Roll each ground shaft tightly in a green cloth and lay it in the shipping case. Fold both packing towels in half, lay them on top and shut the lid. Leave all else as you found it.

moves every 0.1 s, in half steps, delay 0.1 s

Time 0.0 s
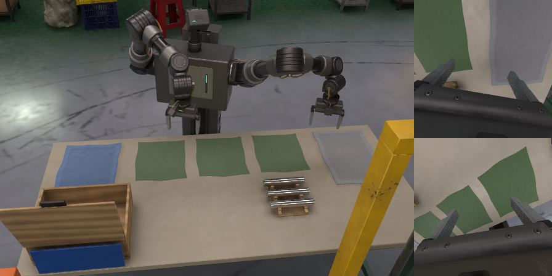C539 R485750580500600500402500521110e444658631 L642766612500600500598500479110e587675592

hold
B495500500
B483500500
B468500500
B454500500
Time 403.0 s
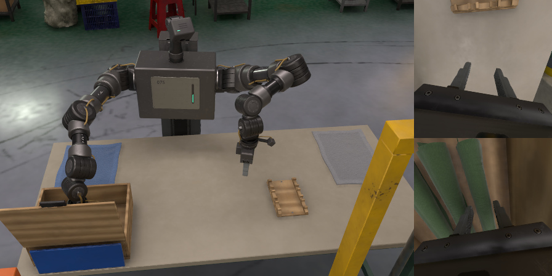C539 R397800482503598480511480403042e388717558 L549768541500600500481500402050e591680583

R499444517
R497442518
R497440521
R498440520
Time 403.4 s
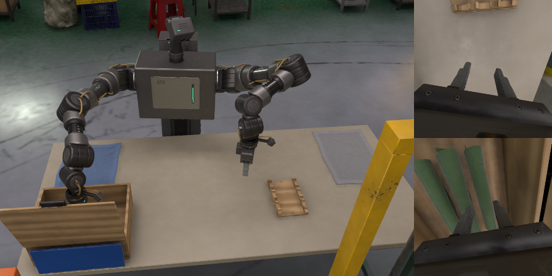C539 R397789485503598480511480403042e384709560 L549768541500600500481500402050e591680583

R498442520
R499446517
R499452517
R499462513
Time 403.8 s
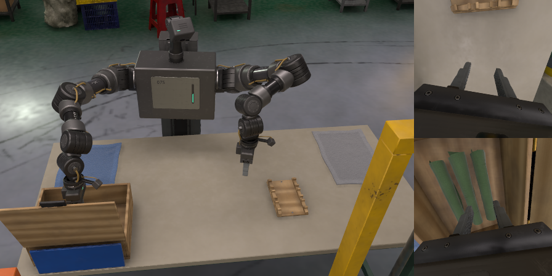C539 R396777489503598480511480403042e381701563 L549768541500600500481500402050e591680583

R499472510
R499486506
R499494503
hold
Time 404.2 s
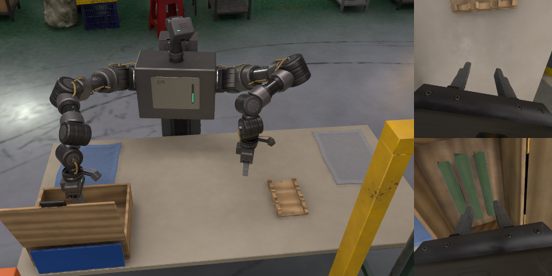C539 R396771491503598480511480403042e379697565 L549768541500600500481500402050e591680583

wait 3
R500502500
R499502498
hold
hold
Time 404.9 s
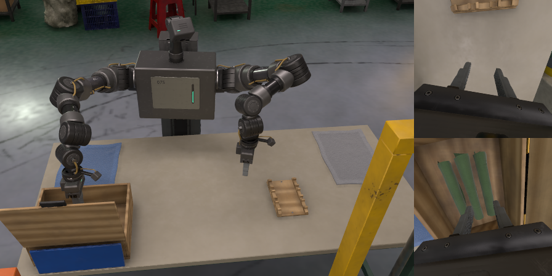C539 R396771491503598480511480403042e380697565 L549768541500600500481500402050e591680583

hold
R505500508 L493500500500502500500
R512500519 L485502498
R522500531 L473504496500506500500
R530500543 L464504492500508500500
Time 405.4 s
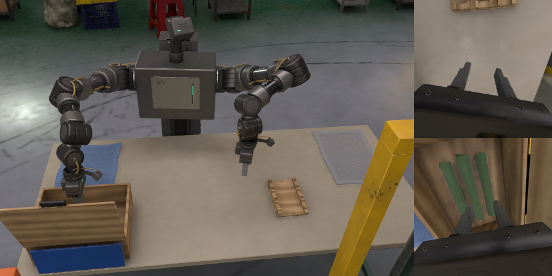C539 R397771493503598480511480403042e378697566 L548768541500600500480500402050e590680583

R540500555 L453504490500510500500
R548500567500500500503 L443506489500512500500
R556502576 L436508489500514500500
R561502580500500500504e487474518 L430510488500514500500
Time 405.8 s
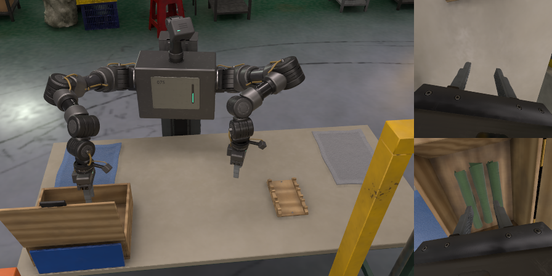C539 R405771503503598480511480403042e372695569 L539770539500600500474500404050e583680578

R564504578502506499500e503470512 L428510487500514500500
R565506572504512500500e515478502 L429510486498514501500
R565508565508522497500e527486494 L429508486498516501500
R564506559510532496500e541478493 L428508484500516500500
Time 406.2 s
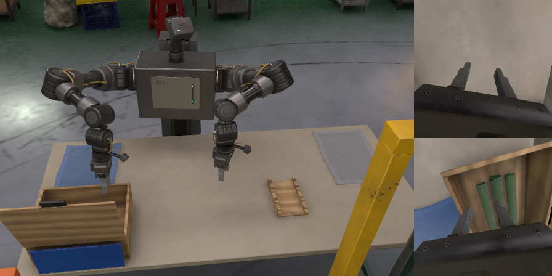C539 R417772518502598480507480402046e371691571 L525771536500600500464500407050e572681571

R562506556511536498500e546480490 L428510484500516500500
R562508553511538498503e547490484 L429510486500514500500
R566508551512538497500e549496483 L429510486498514501500
R565510549511538495500e553486490 L429508486498516501500
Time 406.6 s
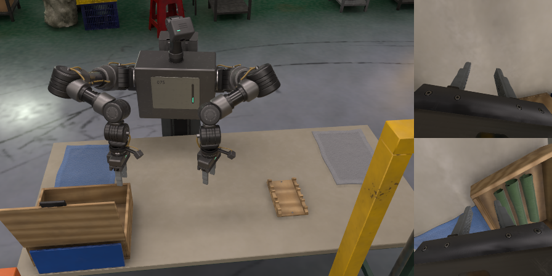C539 R430774530499599486484486402048e380687569 L510773533500600500454500411050e558682566

R567508552510538496500e554486492 L428510487500516500500
R564508552511536498500e550496489 L428508487500514500500
R562506548511534498500 L433508488500514500500
R557508544508532497500 L438508488498514501500
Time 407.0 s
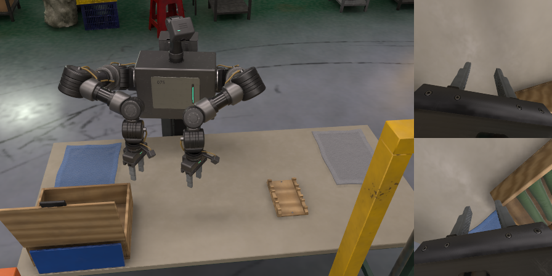C539 R442775540498600493459493409049e390686567 L496775530500600500445500416050e544684564

R547506536506528498500 L449508487498512501500
R539506532506524498500 L459506491500508500500
R530502521505516497500 L470502493500506500500e465500501
R520502516503512498500 L477502498500504500500
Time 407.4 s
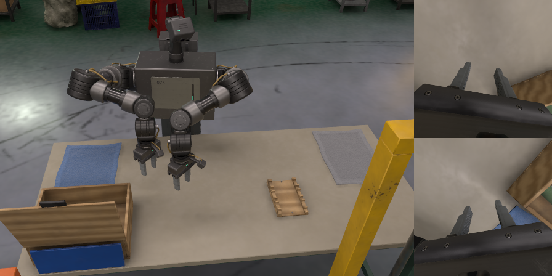C539 R452777548499600498441498419049e397687565 L485777528500600500439500421050e534686563

R510502508 L487500499
hold
hold
hold
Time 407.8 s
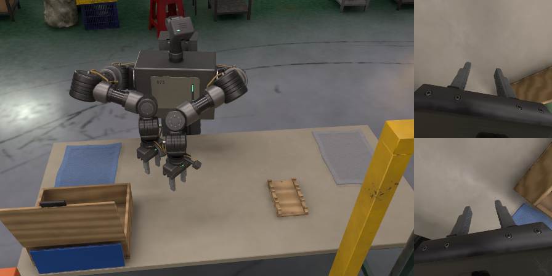C539 R455777550499600500437500422049e399688564 L482777527500600500437500422050e530686563

hold
B499500502
B497500509
R501498502 B493500520
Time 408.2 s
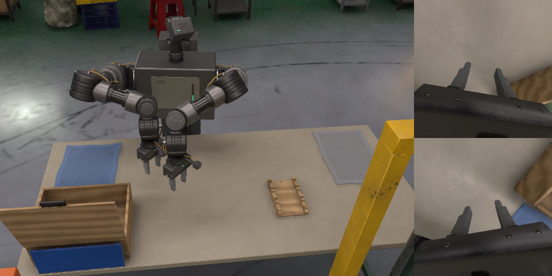C539 R455777550500600500437500422049e399688564 L482777528500600500437500422050e531686563

R504498502 B489500531
L505498504 B485499540
L504498502 B482499549
B480499555
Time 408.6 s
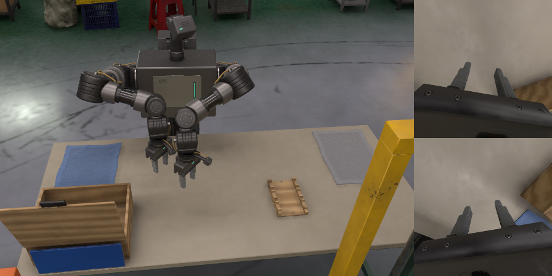C539 R465777553500600500444500417049e408688563 L494777533500600500444500417050e539686572

L500500500 B477499563
R501500502 L501500502 B475498569
B472498575
R504498502 B471498578
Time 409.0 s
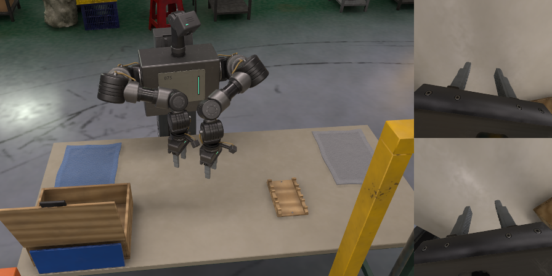C539 R485777562500600500460500408049e427688562 L517777548500600500460500408050e555686595

L500498504 B471498579
B470498581
B470498580
B471498579
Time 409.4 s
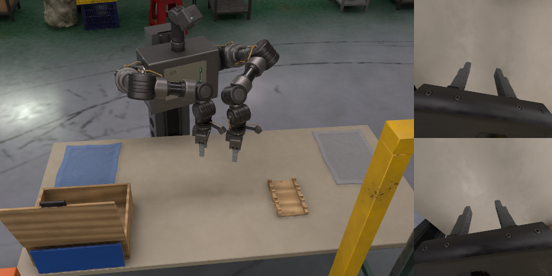C539 R509777580499600500483500401049e452688566 L543777575500600500483500401050e568686629

B473498576
B474498571
L499500498 B476498564
B478498557
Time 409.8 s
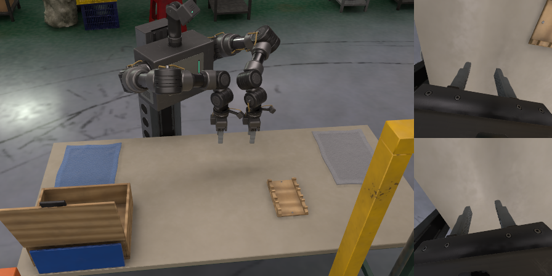C539 R526777603500600499506499400049e475688575 L561777605500600500506500400050e573686663

R497500499 B481499550
R497500499 L499500498 B485499540
B489499532
B492499523
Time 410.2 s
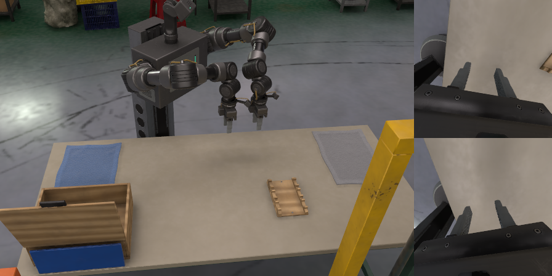C539 R534777620500600499522499402049e488688585 L569777627500600500522500402050e571686687

B495499513
R498500497 L498500497 B499499506
B502499510
B504499520
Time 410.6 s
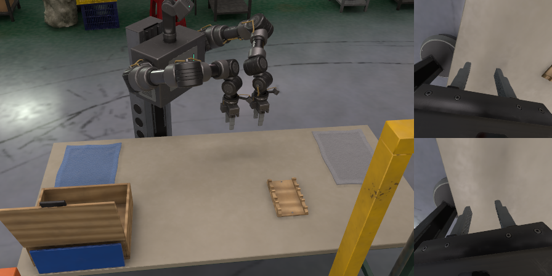C539 R536777625500600499526499403049e492688587 L570777634500600500526500404050e570686693

B506499533
R506500506 L504500507 B509500544
B511500555
B512500562
